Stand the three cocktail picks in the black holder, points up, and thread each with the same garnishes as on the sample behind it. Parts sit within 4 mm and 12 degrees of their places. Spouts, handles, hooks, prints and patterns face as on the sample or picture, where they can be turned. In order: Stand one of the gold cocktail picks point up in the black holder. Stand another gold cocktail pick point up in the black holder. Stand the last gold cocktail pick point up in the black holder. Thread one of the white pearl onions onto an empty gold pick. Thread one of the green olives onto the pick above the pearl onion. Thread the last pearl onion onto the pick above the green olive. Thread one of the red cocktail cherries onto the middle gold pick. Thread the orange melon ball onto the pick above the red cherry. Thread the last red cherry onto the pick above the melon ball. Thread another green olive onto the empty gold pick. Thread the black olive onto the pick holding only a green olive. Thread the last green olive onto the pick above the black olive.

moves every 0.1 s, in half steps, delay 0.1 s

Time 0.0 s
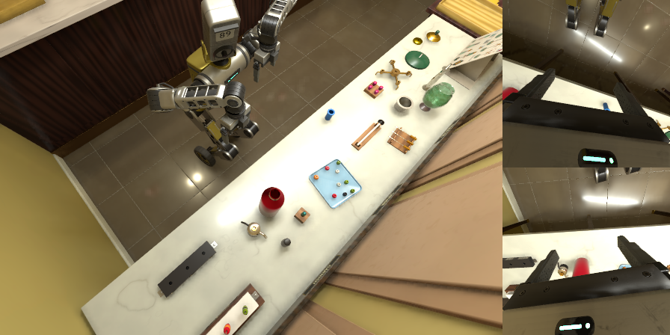C567 R492697372500600500561500579110e426668385 L521696447500600500561500579110e541660513

hold
B500500505
B500500517
B500500533
R503500501 B500500548
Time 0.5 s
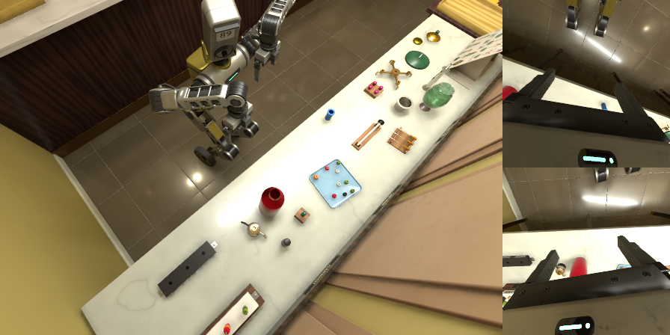C567 R495697373500600500559500581110e428668385 L522696448500600500558500581110e541660515

L501500502 B500500560
R503500501 B500500567
B500500571
B500500570
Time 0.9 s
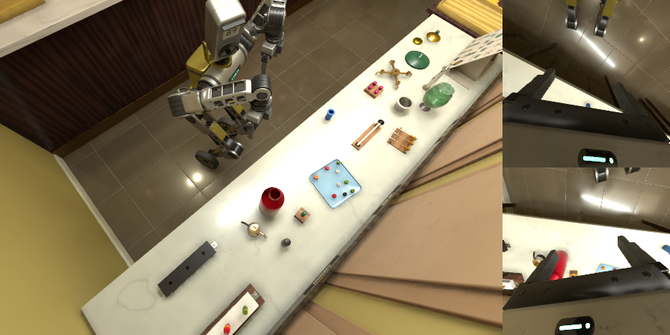C567 R518697382500600500541500591110e451668380 L528696462500600500541500591110e532660531

B500500565
B500500555
B500500542
B500500526
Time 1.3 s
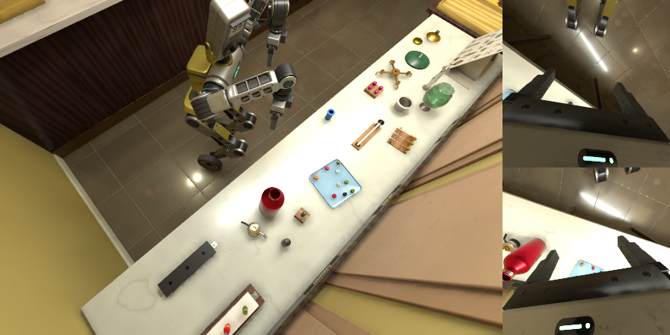C567 R534697393500600500525500597110e469668380 L531696473500600500525500597110e523660543

R497500499 B501500511
R497500497 L499500498 B506500506
B516500512
B527501522
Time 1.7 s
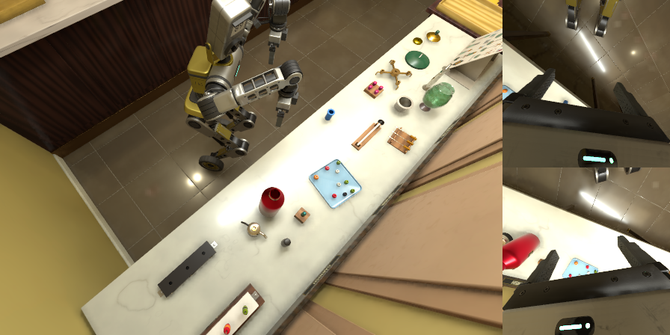C567 R538696394500600500522500597110e472668379 L532696475501600500522500598110e522660544

R505502502 B537501531
B546501539
R503500501 B554502546
B560503551
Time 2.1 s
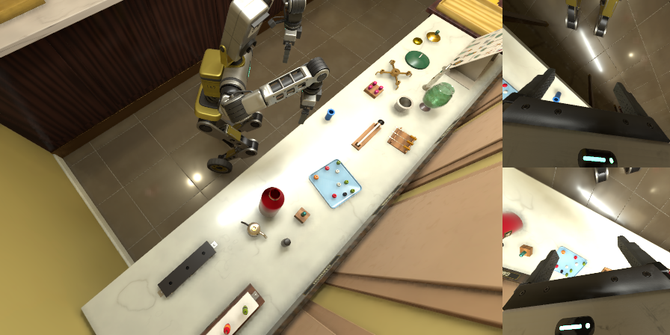C567 R567697400500600500511500599110e504668378 L552696479500600500510500599110e535660547

B565503555
R501500502 L501500502 B568504557
B569504558
B568504558
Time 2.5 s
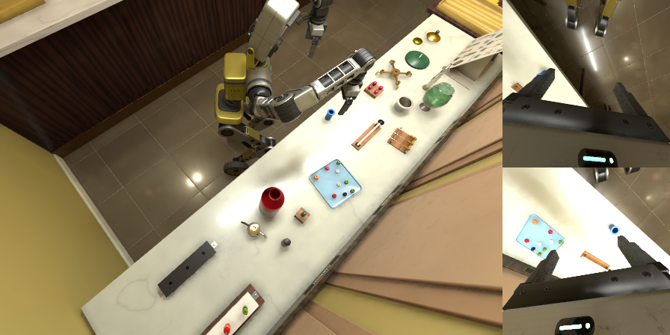C567 R603697413500600500496500600110e538668380 L577696489500600500496500600110e548660552

B565503556
B561503552
B555503547
B548502541
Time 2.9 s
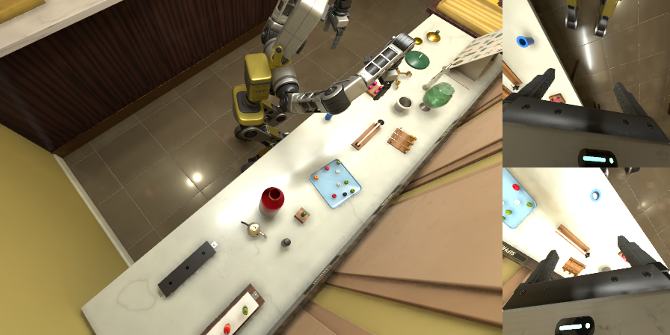C567 R640697433500600500480500598110e582668390 L602696503500600500480500598110e563660561

B540501534
B530501526
B520500517
R497498497 B509500508
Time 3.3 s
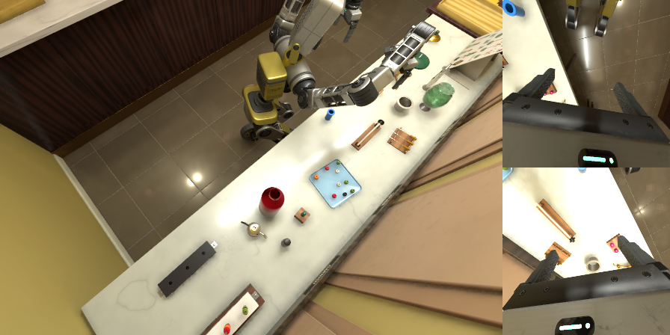C567 R661697448500600500471500596110e611668402 L616696514500600500470500595110e573660569

hold
hold
L500500500
hold
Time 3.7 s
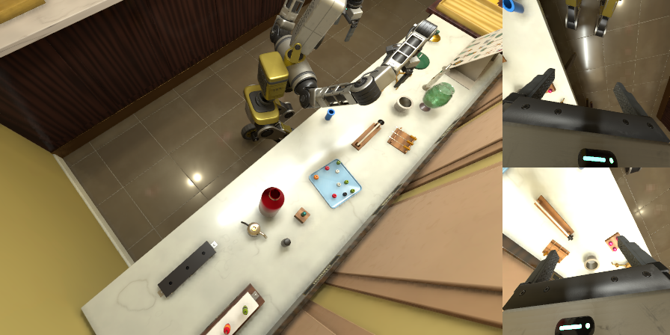C567 R661697448500600500470500595110e612668402 L616696514500600500470500595110e573660569

hold
hold
R507504491500500500460
R517512478499502498460
R533528463498510494460
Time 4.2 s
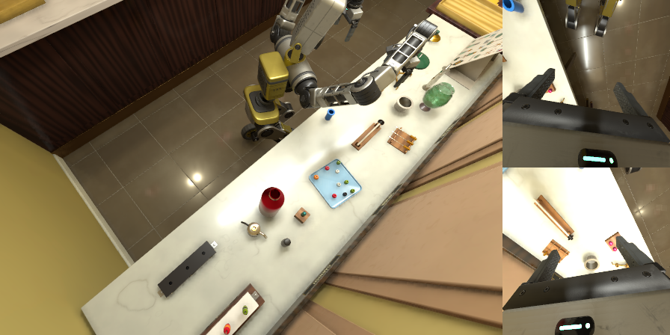C567 R662697446500600500470500595075e612669401 L616696514500600500470500595110e573660569

R545544450496520491460
R551554443497528486460
R551556443495532483483
R550558446497534482500
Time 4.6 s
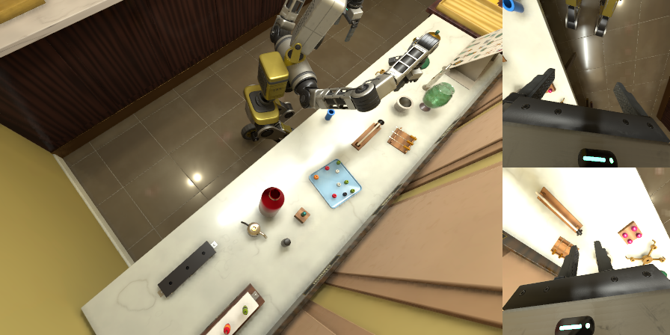C567 R671707436508600497486504599030e612674394 L616696514500600500470500595110e573660569

R548558448497536482500
R548558447498536479500
R547558449500534478500
R547560449500532478500
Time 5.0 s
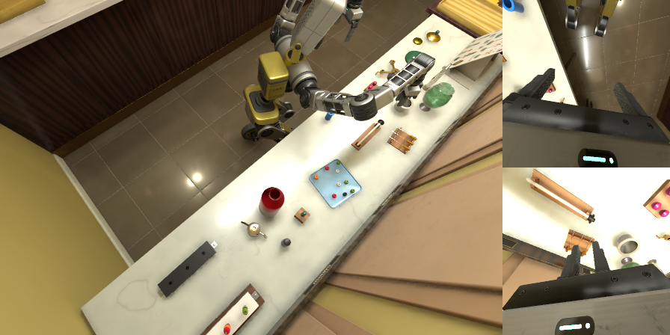C567 R680718426519598492510506599024e612678390 L616696514500600500470500595110e573660569

R547560449501532480500
R547560451503532480500
R547560451504532477500
R547562451506532476500
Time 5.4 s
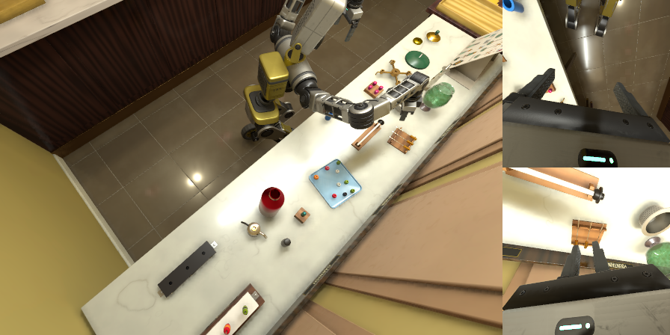C567 R690731415531594487534502594024e612684384 L616696514500600500470500595110e573660569

R548562448506532478500
R550564448506532478500
R551564450507530476500
R550564452506526478500
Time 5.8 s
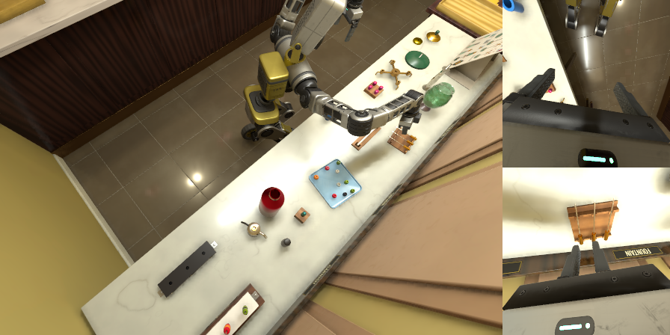C567 R702746403544588482557489582024e614693380 L616696514500600500470500595110e573660569

R547560456506520483500e519532494
R536546466504512490500e516526498
R523528478
R512512491
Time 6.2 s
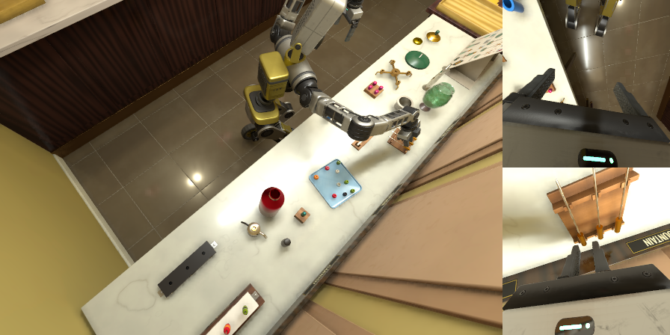C567 R710757395550584479565480574024e617697379 L616696514500600500470500595110e573660569

hold
hold
hold
hold
R495504498
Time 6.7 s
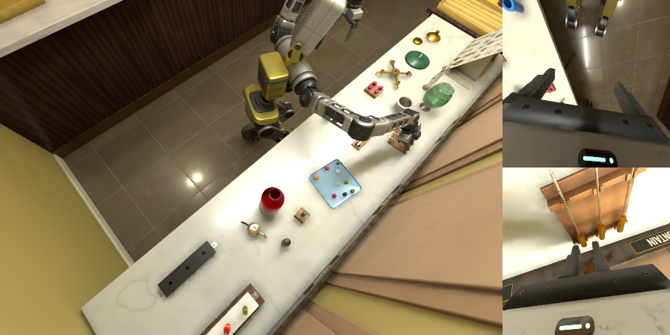C567 R711758394550584479565480574024e618698380 L616696514500600500470500595110e573660569

R490508496500496500500
R490512497
R496514500500496500500
R499516503
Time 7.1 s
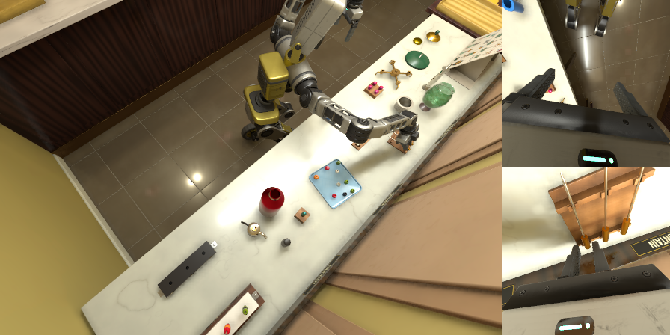C567 R710760393551584480563479575024e616700378 L616696514500600500470500595110e573660569

R501516502
R503520503
R503522503
R503520503
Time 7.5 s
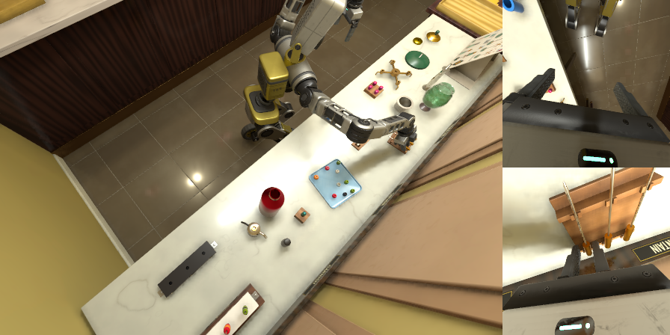C567 R710764394551584480563480575024e617700378 L616696514500600500470500595110e573660569

R501516504
hold
R501512502
R501512502503500501476
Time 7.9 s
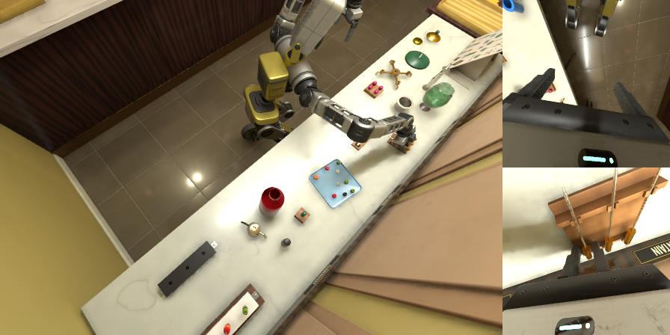C567 R710765394551583480563480575024e618700379 L616696514500600500470500595110e573660569

hold
hold
hold
hold
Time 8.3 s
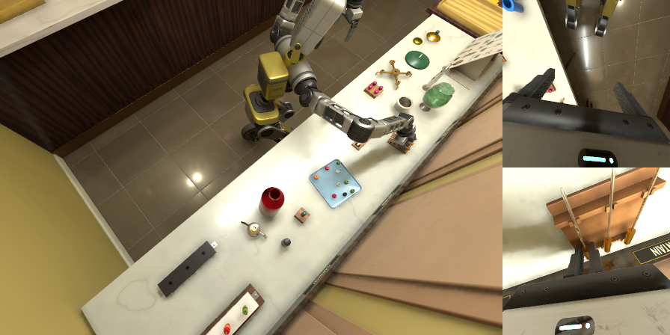C567 R711765394551584481562479575011e618700379 L616696514500600500470500595110e573660569

hold
R499500498
R499484496
R499454496
R497428499
R498412501
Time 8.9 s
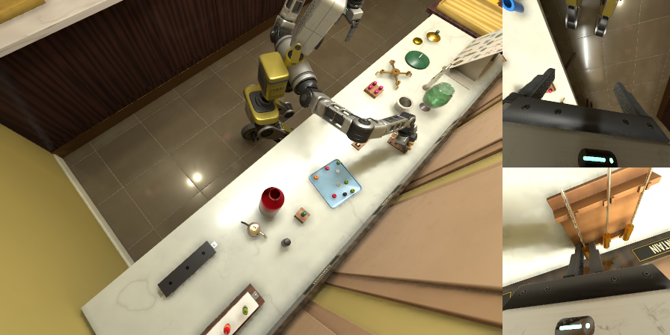C567 R710761394551584481563479575011e617699378 L616696514500600500470500595110e573660569

R500406500
R500404500
R500404500e494472511
R499402498e497472514
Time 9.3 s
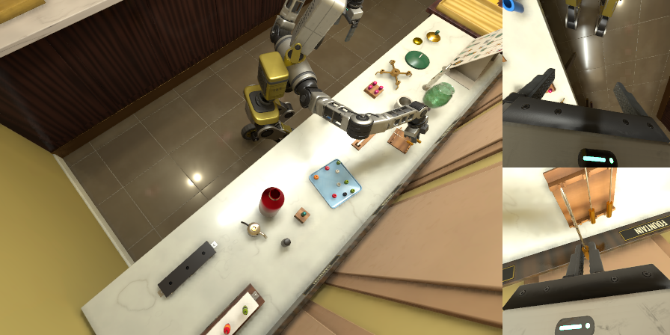C567 R710742394551584481563479575011e614693380 L616696514500600500470500595110e573660569

R499402498
R500400500
R501402502
R500416500
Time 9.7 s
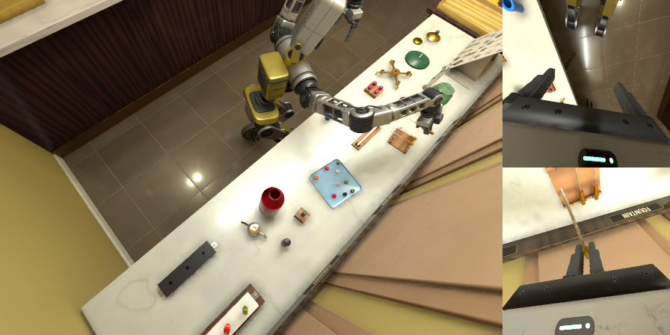C567 R710721394551584481563479575011e614686384 L616696514500600500470500595110e573660569

R502430499
R502444499
R500456500
R500474500
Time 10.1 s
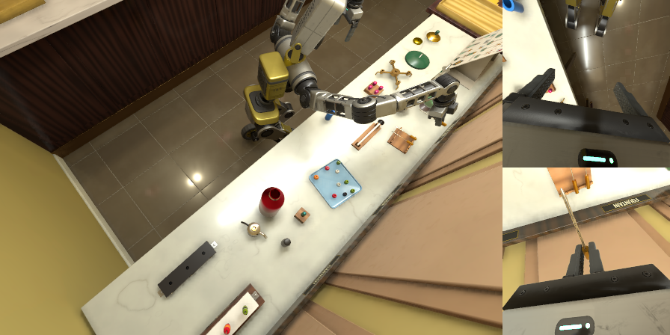C567 R710704394551584481563479575011e615679390 L616696514500600500470500595110e573660569

hold
hold
hold
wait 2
R499500498
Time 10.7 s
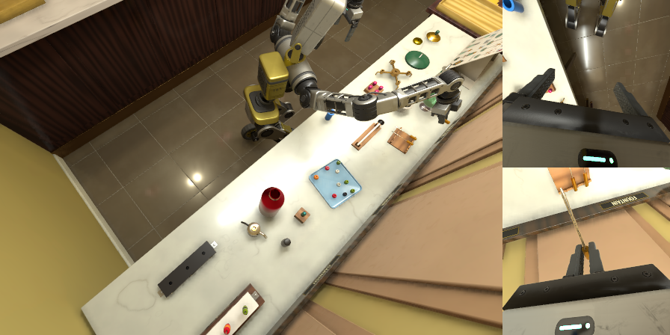C567 R710702394551584481563479575011e615679391 L616696514500600500470500595110e573660569

hold
hold
hold
B498500499
B493500498
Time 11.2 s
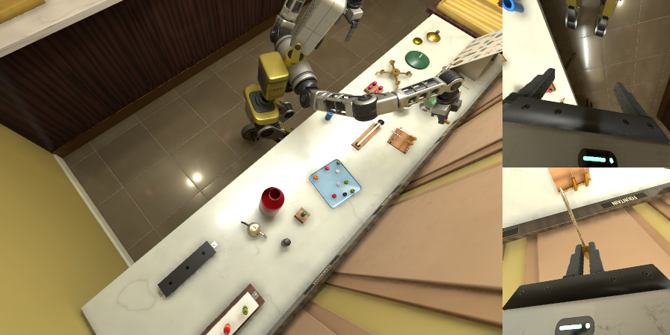C567 R710702393551584481563479575011e615679391 L616696514500600500470500595110e573660569

B485500497
B476500495
B469500493
B462500491
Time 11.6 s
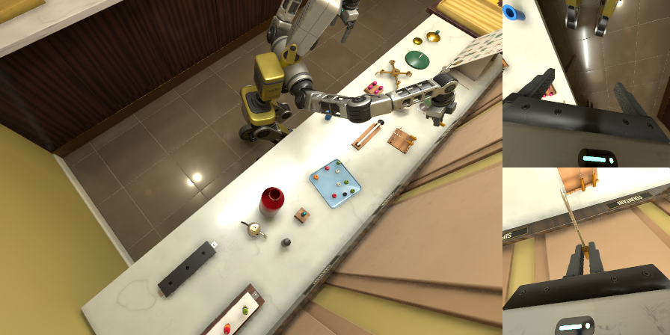C567 R702702390550584480564479574011e609679389 L609696511500600500471500596110e568660567

B455501490
B449501488
B444501487
B439501486
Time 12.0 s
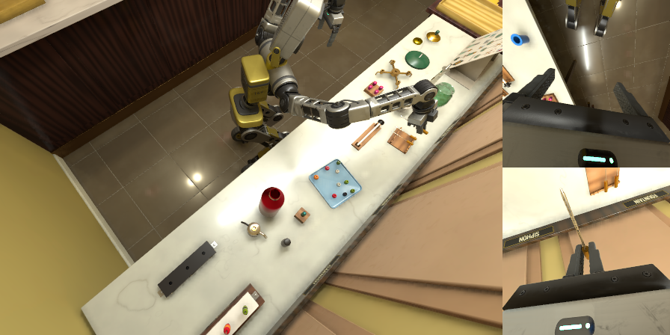C567 R680702379550584478566479572011e588679382 L591696504500600500474500597110e553660561

B435501485
B432501484
B429501483
B427501483
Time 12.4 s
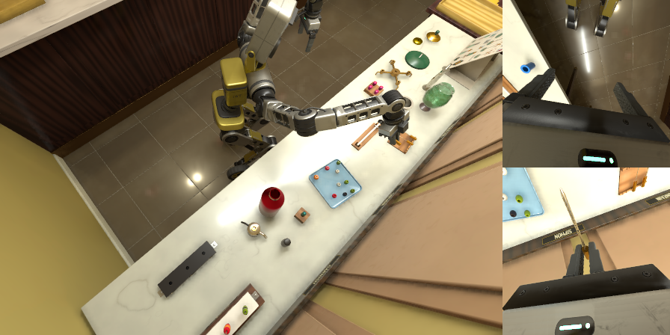C567 R643702364549584476570479569011e548679370 L561696493500600500479500598110e523660552

R498500501 B427501483
B428501483
B429501483
B430501484
